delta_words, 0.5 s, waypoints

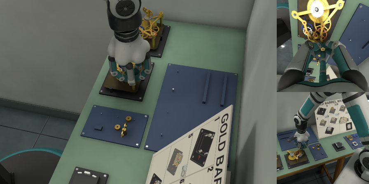R -57 635 563, 0 100 0, 61 0 -79, 10, tips 0 -13 146, 13 -5 146, 8 10 145, -7 11 145, -13 -5 145. Base. Camera 711, -5 78 62, 100 6 0

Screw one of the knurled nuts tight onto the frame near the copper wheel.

R left 1 cw 60 close 10t500505497i493504496m494493495r501494497l505503497 B500500500
